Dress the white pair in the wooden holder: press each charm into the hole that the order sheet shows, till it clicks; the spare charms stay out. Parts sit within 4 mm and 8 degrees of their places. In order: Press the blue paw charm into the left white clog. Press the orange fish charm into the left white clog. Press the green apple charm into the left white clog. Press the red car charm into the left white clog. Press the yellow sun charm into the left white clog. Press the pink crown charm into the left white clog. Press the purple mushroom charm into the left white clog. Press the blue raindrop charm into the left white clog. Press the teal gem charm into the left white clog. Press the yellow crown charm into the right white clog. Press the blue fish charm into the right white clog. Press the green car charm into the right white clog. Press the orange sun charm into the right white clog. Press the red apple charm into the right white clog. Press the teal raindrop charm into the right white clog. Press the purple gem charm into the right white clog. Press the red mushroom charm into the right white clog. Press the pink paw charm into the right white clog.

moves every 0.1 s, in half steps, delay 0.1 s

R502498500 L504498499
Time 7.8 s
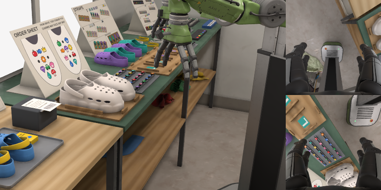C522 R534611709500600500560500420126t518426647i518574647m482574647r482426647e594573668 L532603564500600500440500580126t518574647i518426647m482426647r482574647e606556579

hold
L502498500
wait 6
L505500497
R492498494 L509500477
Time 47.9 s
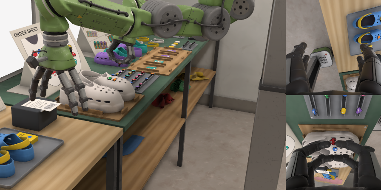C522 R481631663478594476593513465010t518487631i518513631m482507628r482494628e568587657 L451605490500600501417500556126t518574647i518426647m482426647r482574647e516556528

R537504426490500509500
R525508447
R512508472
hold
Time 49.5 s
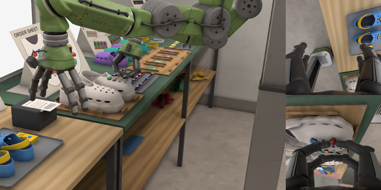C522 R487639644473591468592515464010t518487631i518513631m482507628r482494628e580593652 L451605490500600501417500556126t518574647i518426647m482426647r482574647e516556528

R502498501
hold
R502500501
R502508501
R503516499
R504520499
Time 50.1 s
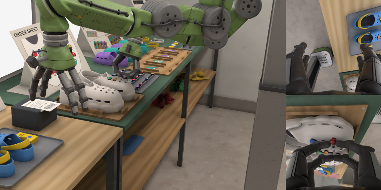C522 R487640644472591468592516464010t518487630i518513631m482507628r482494628e580594652 L451605490500600501417500556126t518574647i518426647m482426647r482574647e516556528

R504524499i499487494m500495497r500505497
Rt501509496i499487494m500494497r500506497
Ri500486493
R506520500r500506496
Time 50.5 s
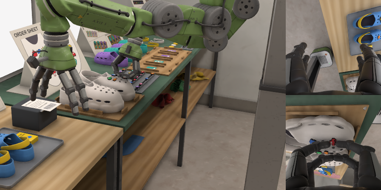C522 R487640644471591469592517465010t518487629i518513630m482506628r482494628e579596652 L451605489500600501417500556126t518574647i518426647m482426647r482574647e516556528

Ri500486494
R506518500
R506506500
R506496500t500507497i500489495m500495497r500505497
R506494500496500501500t500503498i500496498m500498499r500502499
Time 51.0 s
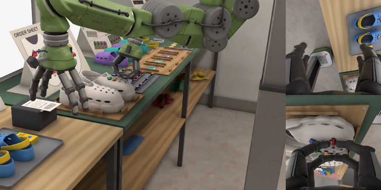C522 R487640644472591469592517465010t519486630i518513630m482506628r482494628e579596652 L451605490500600501417500556126t518574647i518426647m482426647r482574647e516556528

R504494499493500502500t500499499i500500499m500501500r500499500
R504494501t500498499i500502499
R504492501t500498499i500503499m500502500r500498500
R506488502m500502500r500498500
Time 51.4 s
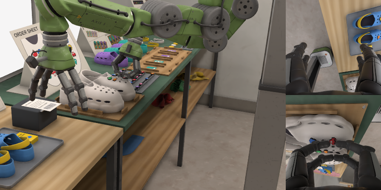C522 R487639643472590466592516464011t519486629i518513630m482508628r482493628e580597652 L451605490500600500417500556126t518574647i518426647m482426647r482574647e516556528

R508480507t500499500i500502500m500506501r500493501
R510464525t500497501i500504501m500509502r500490502
R512452545501502498500m500508502
R509462571504506495500
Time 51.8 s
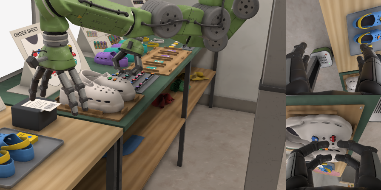C522 R488636645472590466592516464016t519484629i518516630m482511629r482489629e580596652 L451605490500600501417500556126t518574647i518426647m482426647r482574647e516556528

R503480592507510492500m500503501r500497501
R501500604508514488500
R500516606509514486500
R503526605509514486500
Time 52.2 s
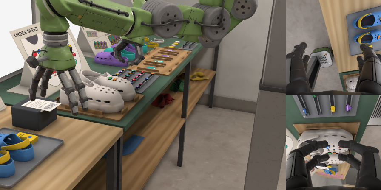C522 R489630660473592471591514460021t519482630i518519630m482518630r482482630e575593656 L451605490500600501417500556126t518574647i518426647m482426647r482574647e516556528

R505532604509516486500
R505536604511516487500
R506536602512516485500
R507534605510516484500
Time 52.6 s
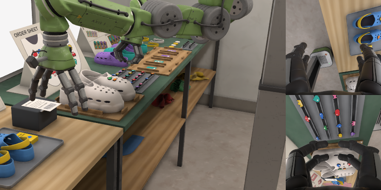C522 R489636683480596478587507451021t519482630i518519630m482518630r482481630e569591663 L451605490500600501417500556126t518574647i518426647m482426647r482574647e516556528

R506536602509514486500
R505542598508512488500
R506546589505512491500
R506546561504508495500
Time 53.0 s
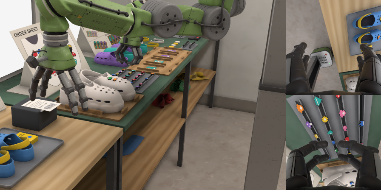C522 R490645707489599486581501441021t519482630i518519630m482518630r482481630e561587672 L451605490500600501417500556126t518574647i518426647m482426647r482574647e516556528

R504542531
R503526510
hold
hold
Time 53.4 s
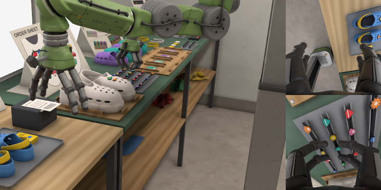C522 R491654715492599488579499439021t519482630i518519630m482519630r482481630e558586677 L451605490500600500417500556126t518574647i518426647m482426647r482574647e516556528

hold
R502500501
hold
R502508501
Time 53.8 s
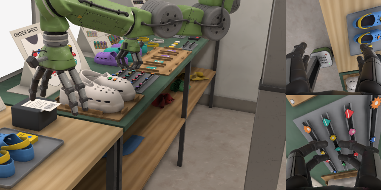C522 R491654715491599488579500439021t519482630i518519630m482519630r482481630e558587676 L451605490500600501417500556126t518574647i518426647m482426647r482574647e516556528

R502520501
R502526501
R502522501
R503512499502500501500t499506500i500495500m500495500r500505500
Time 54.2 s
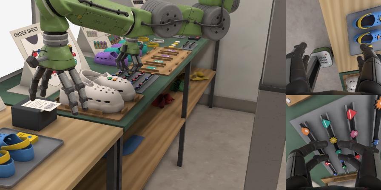C522 R491656715491599488579500439021t519482630i518519630m482519630r482481630e558587677 L451605490500600500417500556126t518574647i518426647m482426647r482574647e516556528

R503506499
Ri500495500m500495500r500505500
Rt500499500i500498499m500499499r500501499
Rt500502498i500494497m500496498r500504498
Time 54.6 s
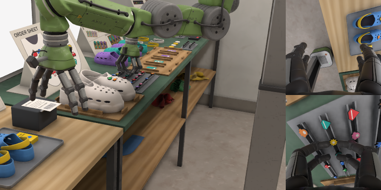C522 R491659715491599489579500439015t518486631i518516631m482515630r482485631e558587676 L451605490500600500417500556126t518574647i518426647m482426647r482574647e516556528

Rm500497498
R502494501t500503499m500496499
R502486501m500498499r500502499
R501468496t500505498i500493498m500498499r500503499
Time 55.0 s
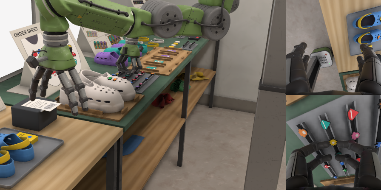C522 R491659715491599489579500439015t518485630i518515630m482511629r482489629e558587676 L451605490500600501417500556126t518574647i518426647m482426647r482574647e516556528

R500446487498502499500t500506497i500492497m500497499r500503499
R497434467497508501500t500507497i500491497m500496499r500504499
R492440440495516502500i500490495r500504498
R489450419493524502500t501508496i500489495m500497499
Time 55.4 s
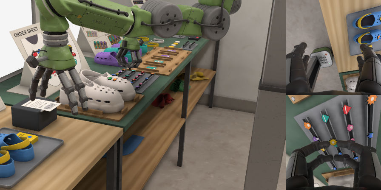C522 R490649712490599489577500437014t518485631i518515631m482508628r482492628e559587674 L451605490500600500417500556126t518574647i518426647m482426647r482574647e516556528

R486458410490528503500i500488494m500496498r500503498
R484462407490528503500m500497498
R485464405490528505500t500506496i500490495m500499500r500501500
R486464408492528506500i500491496m500501501r500500501
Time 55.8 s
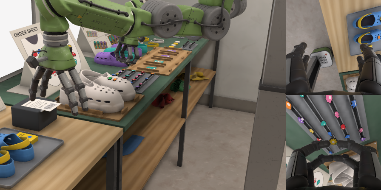C522 R487641696486598487566499425014t519486631i518515631m482506627r482493627e563590666 L451605490500600501417500556126t518574647i518426647m482426647r482574647e516556528

R488466409492528506500t499505497i500493497m500502501r500499501
R486466408492526506500t500504497i500494497m500502501r500498501
R487472406491526507500t500503498m500502501r500497501
R487480406492526506500i500495497m500502501
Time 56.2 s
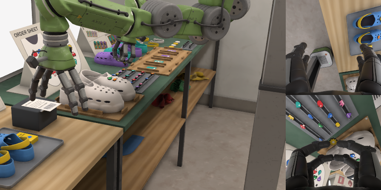C522 R484632674479597485548497412014t518486631i518515632m482508628r482492628e567592659 L451605490500600500417500556126t518574647i518426647m482426647r482574647e516556528

R489490407494524506500t500504498i500494497m500501500r500499500
R489496418496518505500t500505497i500492496m500499499r500502499
R493502438497510503500t500506497i500491496m500497499r500503499
R496502463i500490495m500497498r500503498
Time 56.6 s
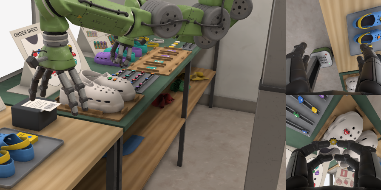C522 R480630655473595486532496405014t519486631i518515631m482509629r482491629e570594653 L451605490500600500417500556126t518574647i518426647m482426647r482574647e516556528

R501502485497500501500t500506496
R503500499i500491495m500499499r500501499
Rt500505497i500492496
Rm500500501r500500501
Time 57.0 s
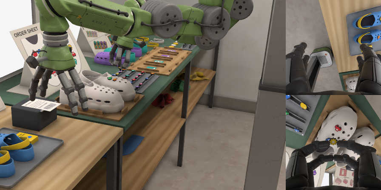C522 R480630650472595486531495405014t519486631i518515631m482507627r482493627e571595652 L451605490500600500417500556126t518574647i518426647m482426647r482574647e516556528

R502506501
R500520500
R498528499499500502500
R498528499i500493496m500501500r500499500
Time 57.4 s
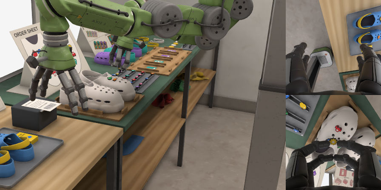C522 R480631650472595485531495405014t519486631i518515631m482507628r482492628e571595652 L451605490500600501417500556126t518574647i518426647m482426647r482574647e516556528

R498522499t500504498i500493497
R500516500i500494497m500502500
R500510500m500501500
R500508500i500493496
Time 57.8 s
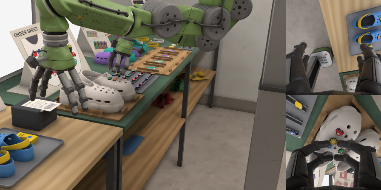C522 R479637649471595485531494405014t519486631i518515631m482508628r482492628e572596652 L451605490500600501417500556126t518574647i518426647m482426647r482574647e516556528

Rt500505497i500492496m500498499r500501499
Rt500506497i500491496r500502499
Rm500498499
hold
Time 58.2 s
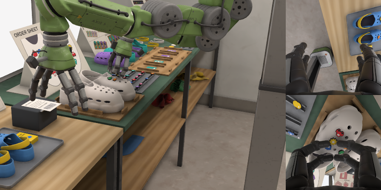C522 R478639649471595485531495405014t519486631i518515631m482508628r482492628e572596651 L451605490500600501417500556126t518574647i518426647m482426647r482574647e516556528

hold
R504510501t500505497i501492496r500499500
R504518499m500501500
R506522500t500504498m500501501r500499501
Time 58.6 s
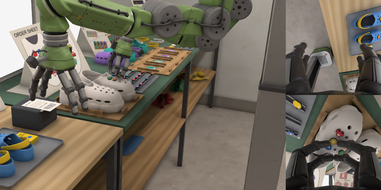C522 R478639649471595485531495405014t519486631i518516631m482507628r482493628e572596651 L451605490500600501417500556126t518574647i518426647m482426647r482574647e516556528

R506526500t500506498i501490496m500499500r500502500
Rt500508496i501487494m500495497r500505497
R506522500t500509496i500485494m500493496r500507496
hold
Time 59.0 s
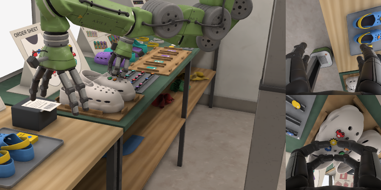C522 R478640649470594486531495405015t519486629i518516630m482507628r482493628e572596651 L451605490500600501417500556126t518574647i518426647m482426647r482574647e516556528

hold
R505506498
R503494497t500507498i500488496m500496498r500504498
R503492497497500503500t500503498i500496498m500499499r500501499
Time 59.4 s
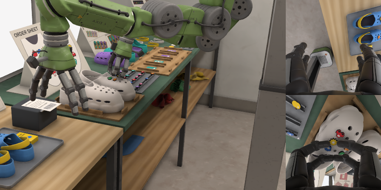C522 R478640649471595486531495405014t519485630i518515630m482506627r482494627e571596651 L451605490500600501417500556126t518574647i518426647m482426647r482574647e516556528

R504494499498500506500t500500499i500501499m500501500r500499500
Rt500499499i500502499
R504492499t500497499i500503499m500502500r500498500
R504486501m500502500r500498500
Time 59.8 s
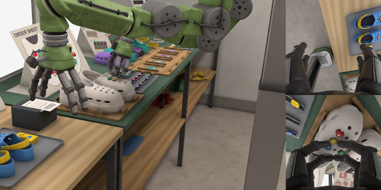C522 R478639649469594485531495405015t519485630i518516630m482507627r482493627e573597651 L451605490500600500417500556126t518574647i518426647m482426647r482574647e516556528

R507480505t500499500i500501500m500506501r500493501
R517466519500504500500t500499501m500508503r500492503
R528458535501510498500i500499501r500493503
R537464551502520494500m500505502
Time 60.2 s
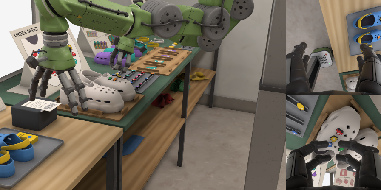C522 R480633651469594485529495404020t519482630i518518630m482514629r482486629e574596652 L451605490500600501417500556126t518574647i518426647m482426647r482574647e516556528

R542484560503528491500r500498501
R543502564504532489500
R541514564504534489500r500499500
R540526561504536489500
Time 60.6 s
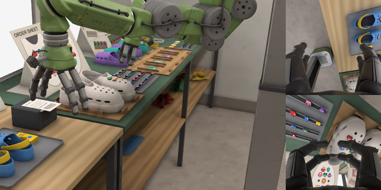C522 R488630662472596492512495401020t519482630i518517631m482517630r482483630e577596653 L451605490500600501417500556126t518574647i518426647m482426647r482574647e516556528

R537536556504536489500
R536544553502534488500
R536550549502534488500
R532556546502532488500
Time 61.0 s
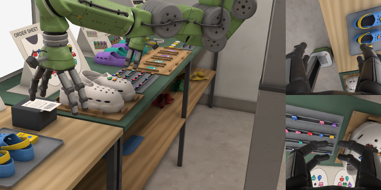C522 R496639675480598501483497401020t519482630i518517631m482517630r482483630e580597653 L451605490500600501417500556126t518574647i518426647m482426647r482574647e516556528

R528560542501530490500
R520556528500520494500
R512546515
R506528506
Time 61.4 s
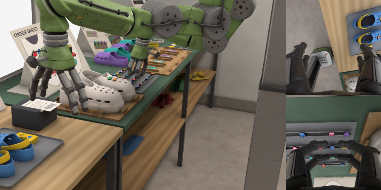C522 R501651682487599504466499406020t519482630i518517631m482517630r482483630e581599654 L451605490500600501417500556126t518574647i518426647m482426647r482574647e516556528

hold
hold
hold
R504514501
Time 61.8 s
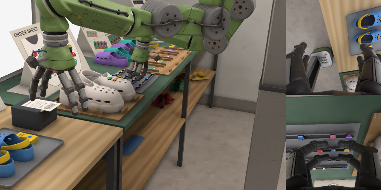C522 R501654683487599504466500406020t519482630i518517631m482517630r482483630e582599654 L451605490500600501417500556126t518574647i518426647m482426647r482574647e516556528

R503526503
R501526503
R501516503t499503500i500497500m500498500r500503500
R504510501t499505500i500495500m500495500r500505500
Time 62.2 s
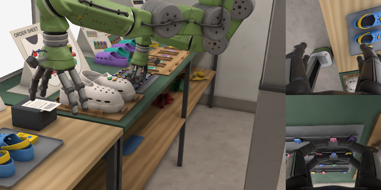C522 R501658683487599504466500406019t519482630i518517631m482517630r482483630e582600654 L451605490500600501417500556126t518574647i518426647m482426647r482574647e516556528

Ri500495500
Rt500504500i500496500m500495500r500504500
R502500501t500500499i500498498m500499499r500502499
Rt500503498i500493496m500495497r500505497
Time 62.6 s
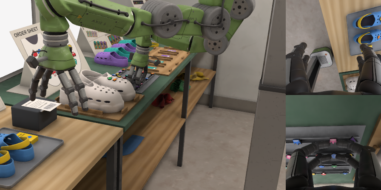C522 R501659683486599505466500406012t518486631i518514631m482512630r482488630e582600654 L451605490500600501417500556126t518574647i518426647m482426647r482574647e516556528

R502500501t500506495i500488493m500491494r500509494
R502490501t500507496m500491495r500509495
R503478499t500509495i500486493m500493496r500508496
R499456496m500494498r500506498
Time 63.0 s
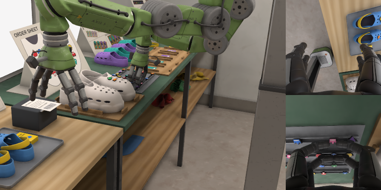C522 R501658683487599505466500406012t518485630i518513630m482506626r482494626e582600654 L451605490500600501417500556126t518574647i518426647m482426647r482574647e516556528

R496436488503496499500
R487422470507490498500
R481420453510484497500
R475426440511480498500t501508495i500488494m500496498r500505498
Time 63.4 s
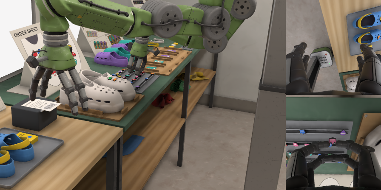C522 R500644679487599507471503404012t518485631i518513631m482506627r482494628e581598653 L451605490500600500417500556126t518574647i518426647m482426647r482574647e516556528

R470434430513478498500i500489495m500497498r500504498
R467448420513478500500i500490495r500503498
R463464412511478500500t500507496i500491495m500498499r500502499
R462482410511480500500t500506497i500491495
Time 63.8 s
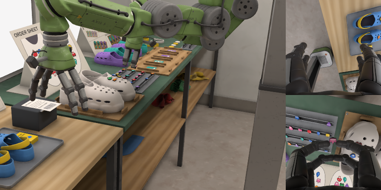C522 R493632663485598515486513402011t519486631i518513631m482506628r482494628e576595651 L451605490500600500417500556126t518574647i518426647m482426647r482574647e516556528

R461494407513480500500m500499500r500501500
R463500408512480502500i500492496
R465500413509482503500t500505497
R473504433506488502500i500493496m500500499r500500499
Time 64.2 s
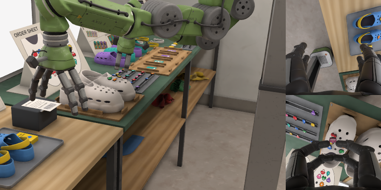C522 R485630646483596521498521402012t519486631i518513631m482507628r482494628e569593645 L451605490500600500417500556126t518574647i518426647m482426647r482574647e516556528

R482506455
R493504478497498501500
Ri500492496m500499500r500501500
Rt499506496i500491495m500498499r500502499
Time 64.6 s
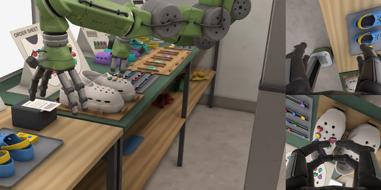C522 R480632635481596523504524403012t519486631i518513631m482507628r482493628e564592641 L451605490500600500417500556126t518574647i518426647m482426647r482574647e516556528

Rm500497499r500503499
R501502503
R497514503
R494526506500498500500
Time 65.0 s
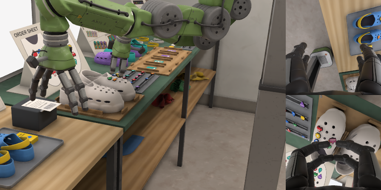C522 R480632635481596522504523403012t518486631i518513631m482507628r482494628e564592641 L451605490500600500417500556126t518574647i518426647m482426647r482574647e516556528

R495530507
R499526508
R502518507499500502500
R502512505
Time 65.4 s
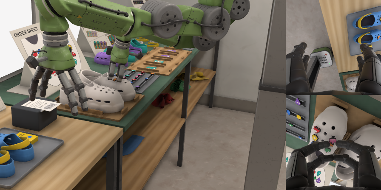C522 R479638637481596522504523403012t518486631i518513631m482507628r482494628e564593642 L451605490500600501417500556126t518574647i518426647m482426647r482574647e516556528

R503508503
R503508503
R503508503i500489494r500503498
Rt501507497i500487492m500495497r500505497
